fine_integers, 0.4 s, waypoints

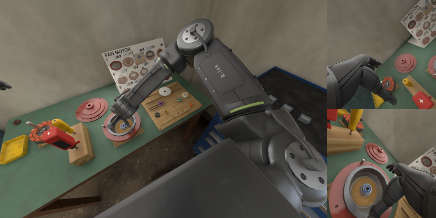R 478 24 92, 1 2 -100, 94 35 1, 81, tips 13 -31 89, 17 110 90, 3 111 91, -10 111 88, -26 105 71. L 502 271 351, 0 0 -100, -100 0 0, 81, tips 13 10 103, 18 -89 104, 3 -90 105, -11 -90 102, -24 -88 86. Base. Camera 120 -32 568, 53 -27 -80, -46 -89 0
47769,2400,9235,-17864,-25832,-282,8060,1254,-3129,8887,1746,11005,8981,324,11062,9097,-1014,11095,8811,-2565,10466,7050,50221,27086,35143,22210,-22196,-30,8060,1266,1034,10330,1774,-8906,10425,333,-8956,10524,-1054,-9009,10211,-2366,-8789,8573,0,0,0

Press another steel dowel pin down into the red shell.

46915,4549,8893,-13165,-28622,-606,8060,1255,-3151,8868,1741,11017,8971,327,11077,9090,-1011,11108,8801,-2589,10587,6975,50207,27110,35118,22215,-22200,-26,8060,1266,1034,10330,1774,-8906,10425,333,-8956,10524,-1054,-9009,10211,-2366,-8789,8573,-9,10,1
